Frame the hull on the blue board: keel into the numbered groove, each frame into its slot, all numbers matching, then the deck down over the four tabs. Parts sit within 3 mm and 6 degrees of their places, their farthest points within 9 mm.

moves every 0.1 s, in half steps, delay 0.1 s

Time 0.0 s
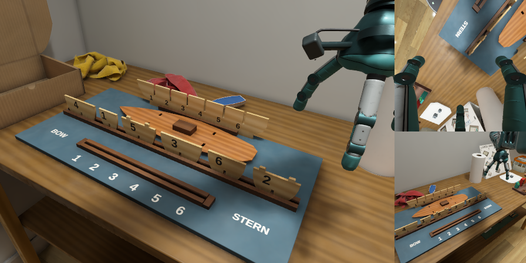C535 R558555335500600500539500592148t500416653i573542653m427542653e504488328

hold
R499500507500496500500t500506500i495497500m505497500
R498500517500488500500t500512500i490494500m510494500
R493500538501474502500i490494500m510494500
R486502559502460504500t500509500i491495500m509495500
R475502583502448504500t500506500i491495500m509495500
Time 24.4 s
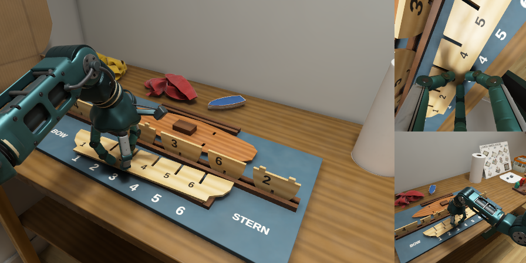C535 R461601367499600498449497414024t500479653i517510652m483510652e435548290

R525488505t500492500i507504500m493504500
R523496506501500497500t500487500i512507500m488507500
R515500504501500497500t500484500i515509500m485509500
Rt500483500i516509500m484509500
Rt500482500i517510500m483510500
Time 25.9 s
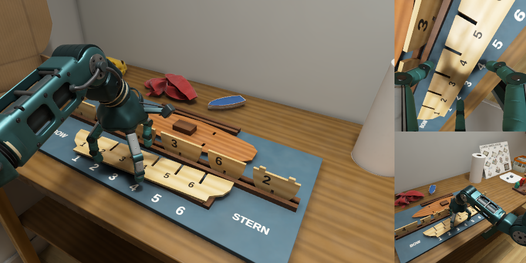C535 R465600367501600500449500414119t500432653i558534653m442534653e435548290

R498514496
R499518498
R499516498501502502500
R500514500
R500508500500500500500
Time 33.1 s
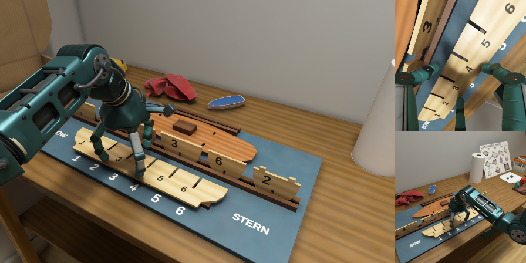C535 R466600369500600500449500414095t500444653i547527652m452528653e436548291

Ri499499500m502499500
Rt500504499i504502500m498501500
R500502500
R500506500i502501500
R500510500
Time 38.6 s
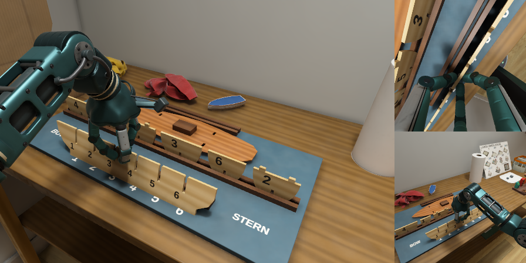C535 R463594363500600500449500414016t500483652i513508651m487508652e434548286

Rt500499501i501501501m498501501
hold
Rt500501500m501500500
R499500498
R496498497499500498500
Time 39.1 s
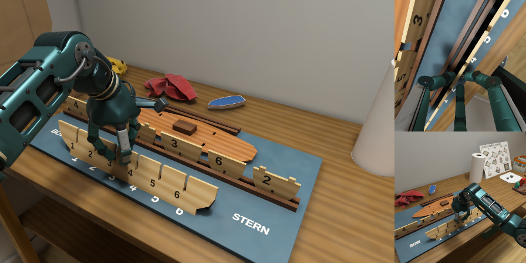C535 R463594363500600500449500414021t500481653i516509653m484509653e434548286

R496496496498500496500
R496496493497500495500
R498498492496500496500
R496498493496500497500
R497496495498500496500
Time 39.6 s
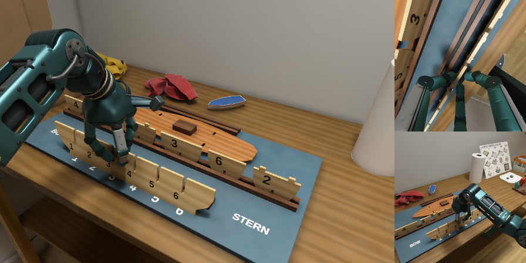C535 R462593361504600498449500414021t500481653i516509653m484509653e433548285

R497496495498500496500
R497498495498500496500
hold
hold
Rt500503500i497498500m503498500
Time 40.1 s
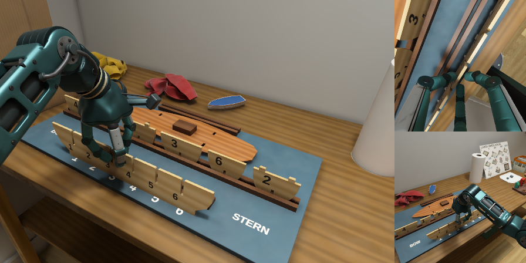C535 R462593360506600497449500414020t500481653i516509653m484509653e433548284

Rt500506500i495497500m505497500
hold
Rt500506500i495497500m505497500
Rt500506499i495497499m505497499
Rt500500499i498499499m506497499
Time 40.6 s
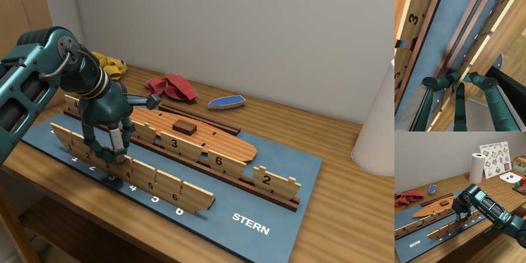C535 R462593360506600496449500414010t500487653i512507653m488507653e433548284

Rm507496499
Rt500500499
Rt500506498i494496497m507496496
Rt500516492i483490489m517490487
Rt500524486i474485480m526485477
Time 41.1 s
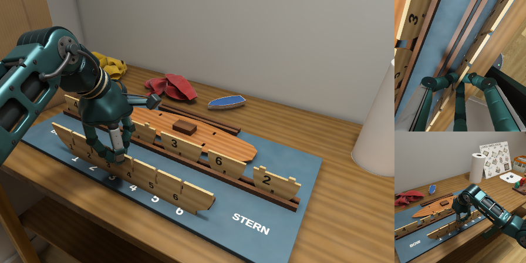C535 R462593360506600496449500414005t500486653i509505652m493504653e433548284

Rt500526484i473485478m528484475
R500498500i475485480m527484477
R500490500
R500480500m526485478
R501472502
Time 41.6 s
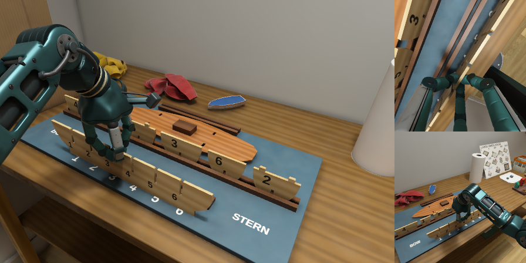C535 R462591360506600496449500414001t500488652i506503650m494503652e433548284

R502470504
R509476513
R517486525499500498500
R520494532
R521498534499500498500
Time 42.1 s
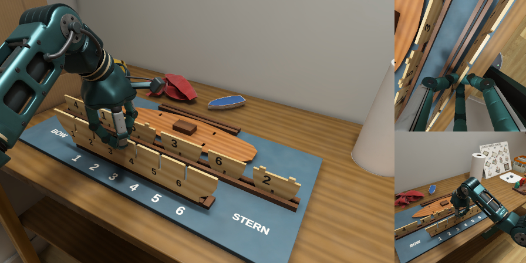C535 R464586364507600496449500414001t500488652i506503650m494503652e434548289

R517506525499500498500
R509510513
R504506504
Rm525484478
R500500500m525484478
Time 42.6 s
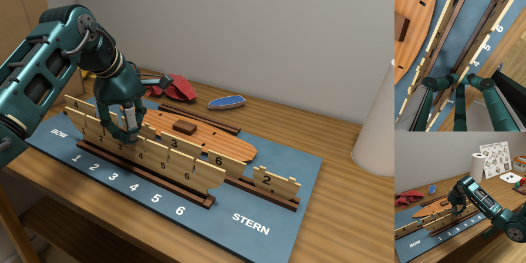C535 R467587368508600495449500414001t500488652i506503650m494503652e436547295

Rm525484478
Rm525484478
R499502498501500497500m525484478
R496506497502500495500t500526484m525484479
R496508496502500495500m525484479
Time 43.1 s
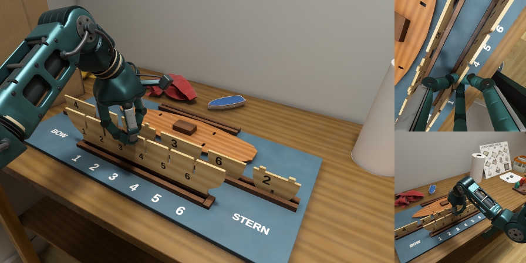C535 R467588368509600496449501414001t500488652i506503650m494503652e436547294

R497508495503500496500m525484479
R499508498m524483479
R498508501502500499500m524483479
R496508502m524483479
R496506502i476486480m524483479
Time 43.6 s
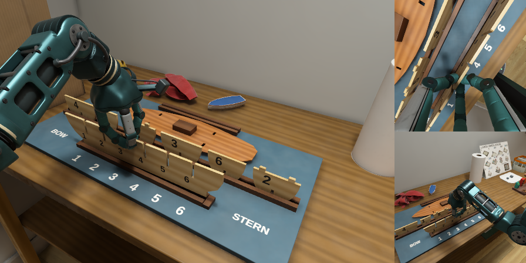C535 R466590368511599498449504414001t500488652i506503650m494503652e435548292

R498506501m524483479
R500508500501500502500m524483479
R502512499m524483479
R504514498502500504500t499526483m524483479
Rt499526483m524483479
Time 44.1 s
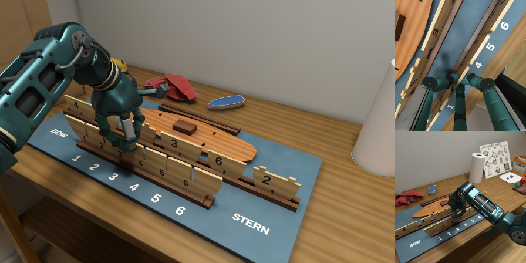C535 R466593368510599498449504414001t500488652i506503650m494503652e435548291

Rt499526483m524483479
R499502498m523483480
Rm523483480
R500502500t499520488i481489486m518486485
Rt500507497i493496496m507495496
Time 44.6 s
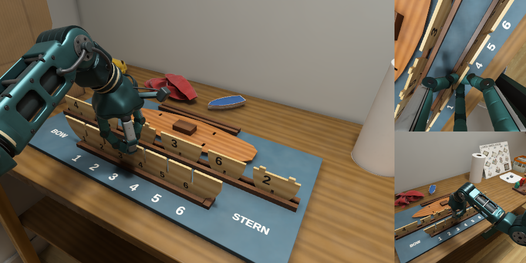C535 R466593368509600499449504414001t500488652i506503650m494503652e435548291

Rt500499500i501500500m499500500
Rt500499500
Rt500499500i501501500m499501500
Rt500499500i502501500m498501500
Rt500495499i506503500m494504500
Rt500495499i508505501m491505500
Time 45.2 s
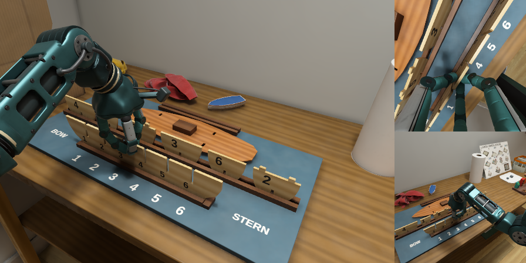C535 R466593368509600499449504414007t500484653i508505651m492505652e435548291

Rm492505500
Rt500500501m496503500
R500496500m499501501
R500488500i500500501
R501476502t500501500
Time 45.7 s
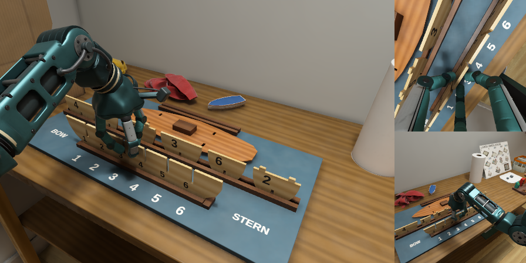C535 R466593368509600499449504414021t500481653i516509652m484509652e435548291

R502466517502500504500
R500464536504500507500
R500478563504500513500
R501494584505500520500
R503500588508500521500
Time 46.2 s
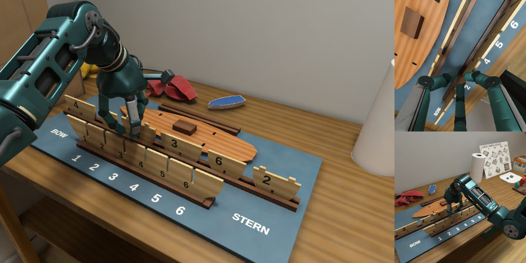C535 R466586378502600502449502414020t500481653i516509653m484509653e437547299

R503502579507500519500
R500506554506500513500
R498508528505500506500
R498506510
R501502502
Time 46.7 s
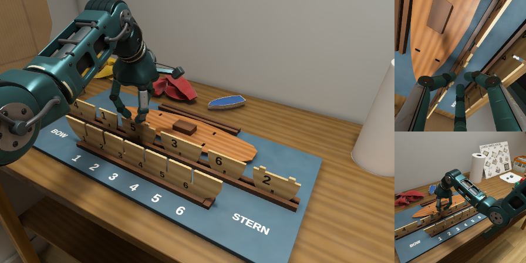C535 R466587394489599506449500414020t500481653i516509653m484509653e443542313

hold
hold
hold
hold
R499506498
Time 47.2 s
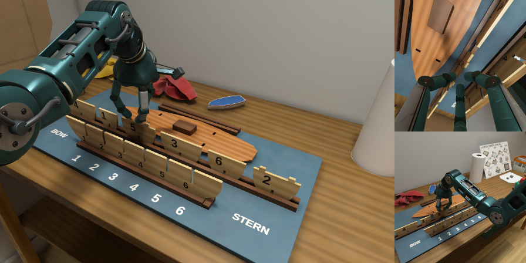C535 R466588394489599507449500414020t500481653i516509653m484509653e443542313

R499516498
R500524500
R500528500
R500524500
R500518500t500504500i497498500m503498500
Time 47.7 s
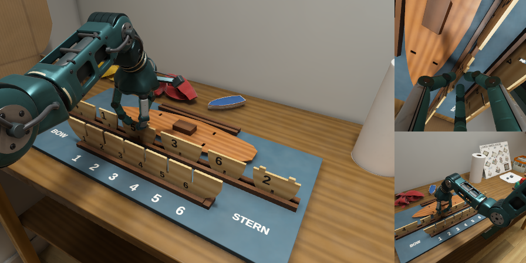C535 R466593394489599506449500414020t500481653i516509653m484509653e443542312

R500510500t500506500i495497500m505497500
Rt500506500
Rt500506500i495497500m505497500
Rt500501499i495497499m505497499
Ri499499499m506497499
